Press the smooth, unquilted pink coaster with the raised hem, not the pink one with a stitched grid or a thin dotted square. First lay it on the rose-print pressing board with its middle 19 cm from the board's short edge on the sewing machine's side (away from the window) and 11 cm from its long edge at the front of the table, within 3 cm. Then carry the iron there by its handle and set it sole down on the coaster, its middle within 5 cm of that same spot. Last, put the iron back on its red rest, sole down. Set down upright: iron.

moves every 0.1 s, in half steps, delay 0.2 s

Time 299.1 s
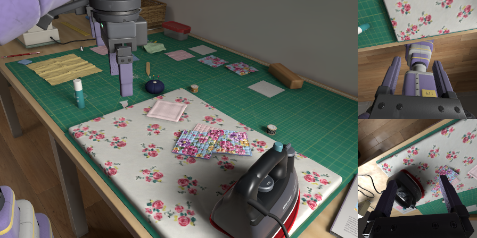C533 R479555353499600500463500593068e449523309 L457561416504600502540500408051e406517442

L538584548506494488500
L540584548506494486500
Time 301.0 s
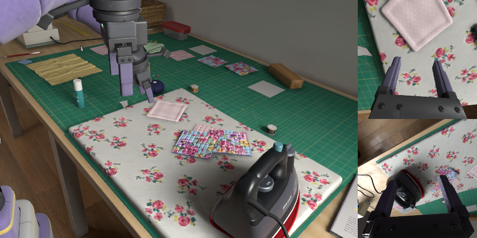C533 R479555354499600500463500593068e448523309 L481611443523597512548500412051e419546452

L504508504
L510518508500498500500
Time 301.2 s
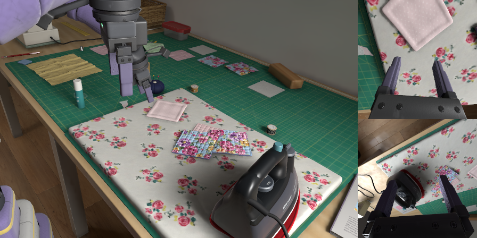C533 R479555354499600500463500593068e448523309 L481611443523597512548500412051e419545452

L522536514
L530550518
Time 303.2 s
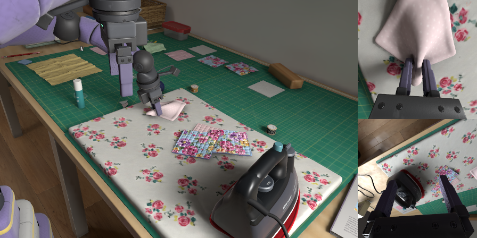C533 R479555353499600500463500593068e449523309 L490627448523596513550500414012e427560446

hold
hold
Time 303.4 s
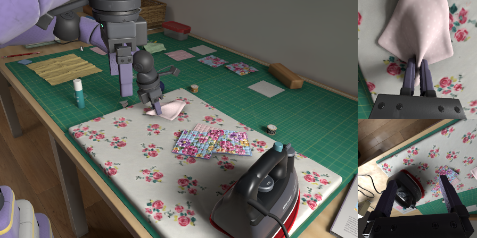C533 R479555353499600500463500593068e449523309 L490627448523596513550500414007e427560446

hold
hold
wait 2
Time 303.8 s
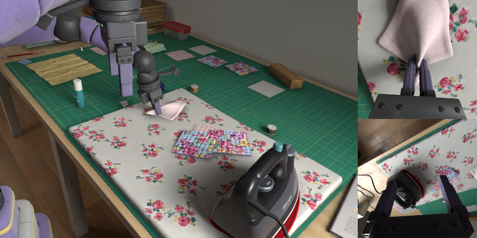C533 R479555353499600500463500593068e449523309 L490627448522597513550500414007e427560446

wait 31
L494506500
L494500500
L496494500
L496488500
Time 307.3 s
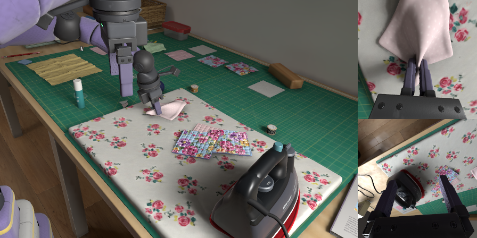C533 R480555353499600500463500593068e449523309 L490627448522597513550500414007e427560446

L494484500
L494488500
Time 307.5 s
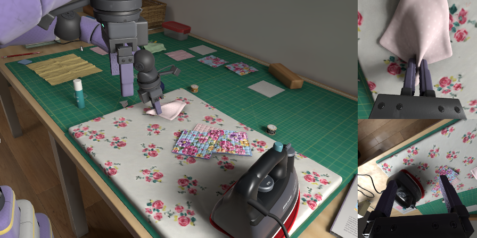C533 R480555354499600500463500593068e449523309 L490627448522597513550500414006e427559446

hold
hold
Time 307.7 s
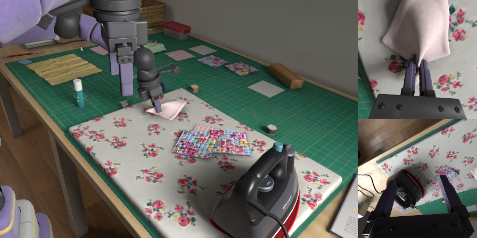C533 R479555354499600500463500593068e448523309 L490625448522597513550500414006e426558447

hold
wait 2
L494498498
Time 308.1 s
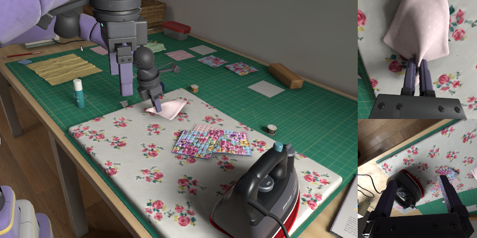C533 R479555354499600500463500593068e448523309 L490625448522597513550500414006e426558447

hold
L494500500
hold
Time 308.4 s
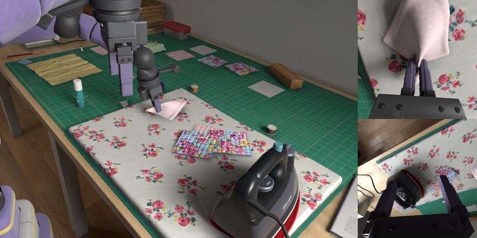C533 R479555354499600500463500593068e448523309 L490625448522597513550500414006e426558447

hold
L492498490
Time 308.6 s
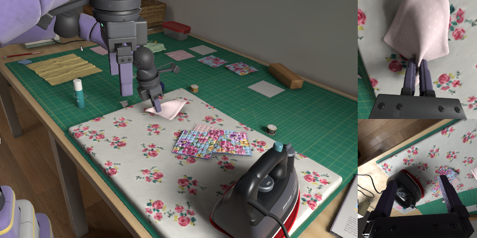C533 R479555354499600500463500593068e448523309 L489625448522597513550500414006e426558447

L486498476
L478498456
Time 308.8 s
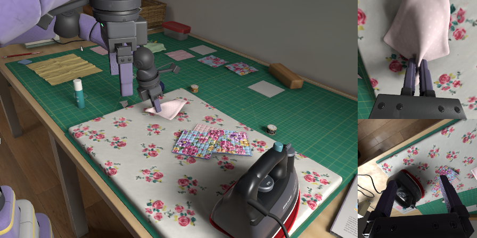C533 R479555354499600500463500593068e448523309 L489625448522597513550500414006e426558447

L470498438
L464498424
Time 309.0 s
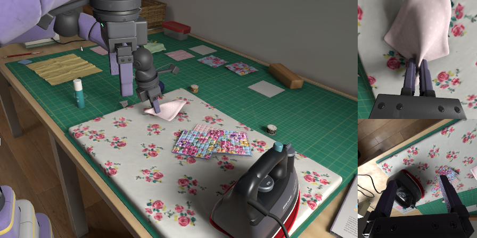C533 R479555354499600500463500593068e448523309 L488625445522597513550500414006e426557447

L460498416e506492490
L458500412
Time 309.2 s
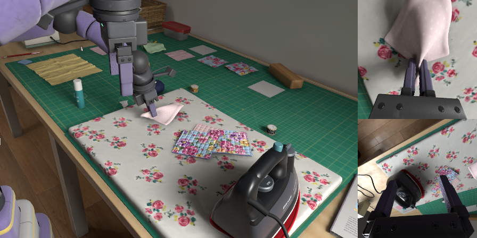C533 R479555354499600500463500593068e448523309 L485625437522597513550500414006e426553446

L460500412
L460500412
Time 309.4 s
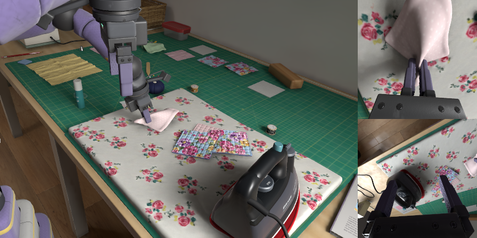C533 R479555353499600500463500593068e448523309 L481625429522597513550500414006e426553446

L460500412
L462504420
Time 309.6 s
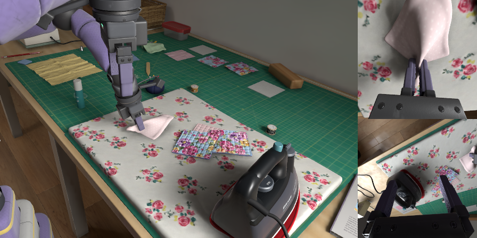C533 R479555353499600500463500593068e448523309 L477625420522597513550500414006e428551444

L466508432
L478512456
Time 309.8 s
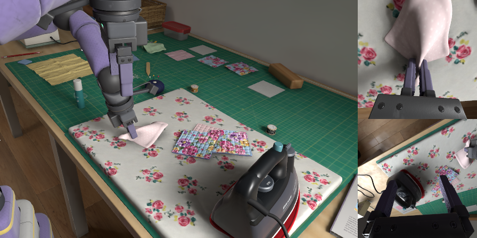C533 R479555353499600500463500593068e448523309 L473625410522597513550500414006e430551440

L488514478
L492510492
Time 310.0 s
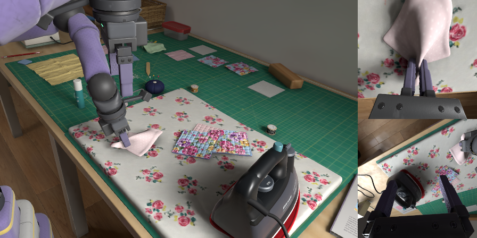C533 R479555353499600500463500593068e448523309 L470626402522597513550500414006e432551436

L494504498498500500540
L496504500500500500540
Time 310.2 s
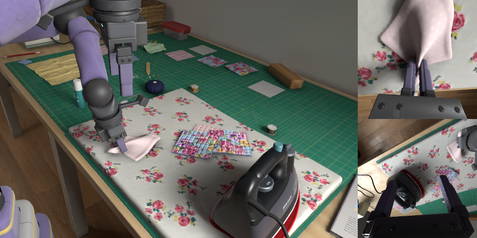C533 R479555353499600500463500593068e448523309 L469627399522597513550500414006e433552434

L496504500500500500540
L498504502500500500537
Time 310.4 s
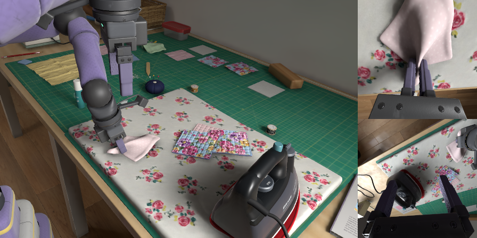C533 R479555354499600500463500593068e448523309 L469627399523597513550500414006e433552434

hold
hold
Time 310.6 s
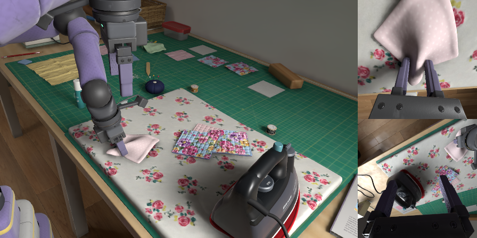C533 R479555353499600500463500593068e448523309 L469627399523596513550500414032e433552433

hold
hold
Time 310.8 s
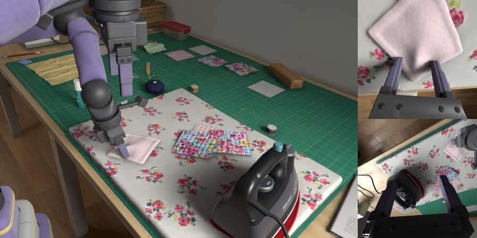C533 R479555353499600500463500593068e449523309 L469627399523596513550500414047e434552433

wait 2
R502502500500506496500 L498494504
R510504500500516494500 L496478504
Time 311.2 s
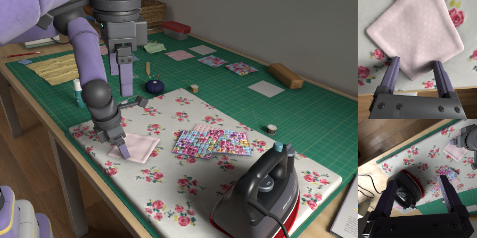C533 R479555353499600500463500593068e449523309 L469627399523597513550500414053e434552433

R524510500502532490500e510512504 L496452504
R536516498504546484500e514516502 L494432506
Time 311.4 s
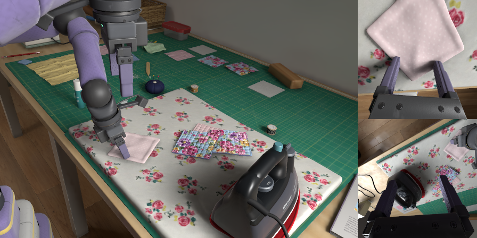C533 R480556353500600500465500594068e448523309 L469627399522597513550500414054e433552434

R548522498506560478500e514516500 L484424522
R558526498510572474482e516518500 L474424540
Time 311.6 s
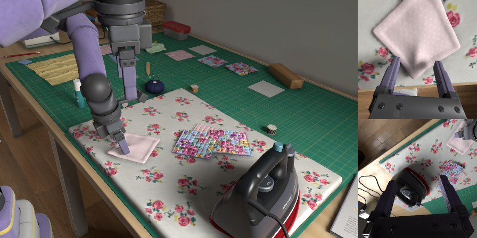C533 R483557353504600500476501597068e449524309 L469622399523597513550500414054e432549435

R566530498516578472500 L462432556
R568530498522580472500e518526498 L454444568
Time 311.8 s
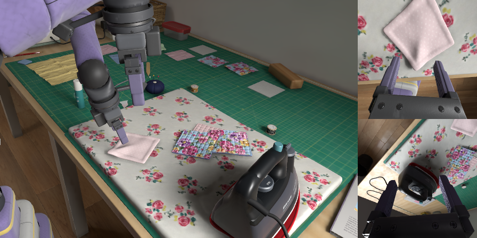C533 R489559353512599501498499600068e450525308 L467614401523596513550500414054e429543438

R568528496528580472500 L452452574
R570528496532578472500 L450458578e422482560
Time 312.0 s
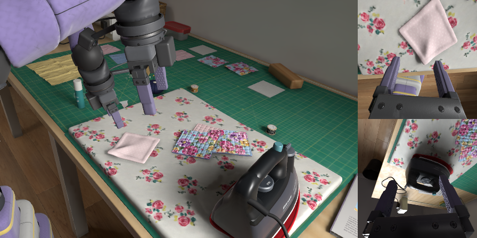C533 R496563353522598501527493596062e452527308 L464606407523596513550500414054e424538444

R568530498538576472500 L448460578e416490556
R568528498542572474500 L448460578e414502550
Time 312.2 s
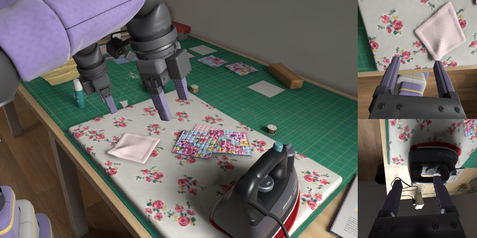C533 R504566352532595502554480582050e454530308 L459601415523596513550500414054e416536451

R568528496546570474500 L452462572e418510542
R568528498550568474500 L458468562500500502500e428514532
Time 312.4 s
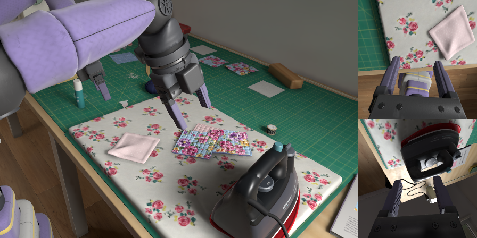C533 R512570352543590504572463559050e455532307 L453596423523596513550499414054e406534457

R566528498554564478500e522538506 L468476546
R564526496554558480500 L480486528
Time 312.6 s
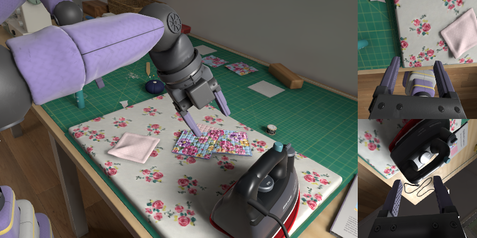C533 R520573352552585506580449531050e456535308 L448592431523596513550499413054e396535462

R554522496550550482500 L490494512
R542516498542538486500
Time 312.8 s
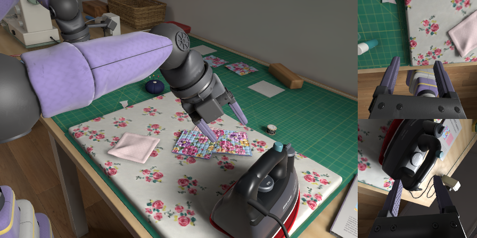C533 R528576352561579509579439499050e458538308 L444589436523597512550499413054e389537465

R526510498528524490500 L498498500
R514506498516514492500
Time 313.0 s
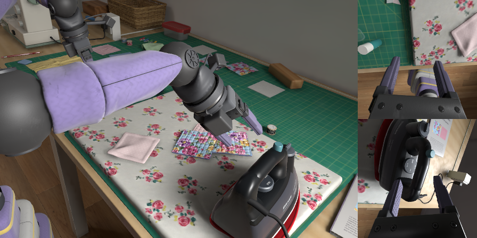C533 R534579351568573510572437472050e460542309 L443589438522597512550499413054e387537465

R506502498508506496500
hold
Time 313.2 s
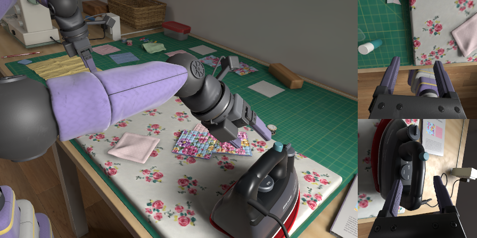C533 R538580351571569512567438458050e461543309 L444589438522597513550500413054e388537465

R496498500
hold
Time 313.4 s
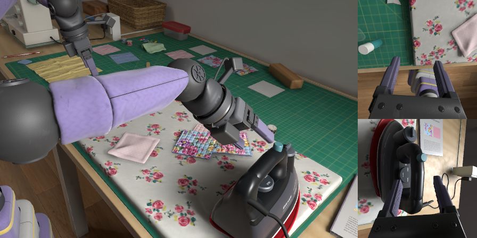C533 R539581351573568512565439454050e461544309 L444588438522597513550500413054e388537465

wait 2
R496498500
R494496500 L500500500
hold
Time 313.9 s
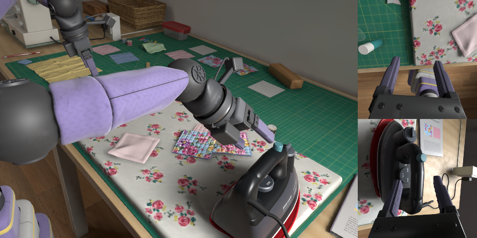C533 R539581351573568512565439454050e461544309 L444589438522597513550500413054e388537465

hold
L496498500
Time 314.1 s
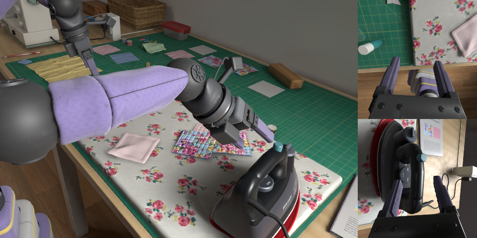C533 R539580351573568512565439454050e461544309 L444589438522597513550500414054e388537465

hold
R500502500
R506510502
R520522504
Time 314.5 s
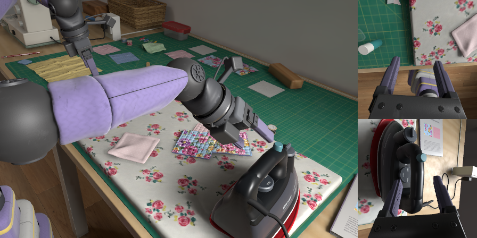C533 R539580351573568512565439454050e461544309 L444589438522597513550500413054e388537465

R536534506
R542540508
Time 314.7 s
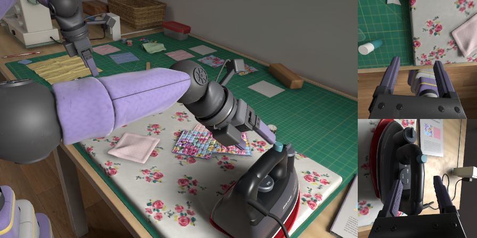C533 R540582351573568512565439454050e461544310 L444588438522597513550500413054e388537465

R538540508
R530530504
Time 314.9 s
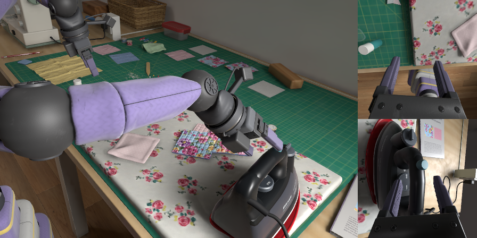C533 R545587352572568512565439454050e463546313 L444589438522597513550500413054e388537465

R520520502
R508512502
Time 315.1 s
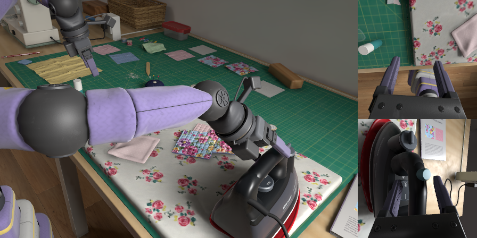C533 R550591353572568512565439454050e466550318 L444589438522597513550500413054e388537465

hold
R496498500
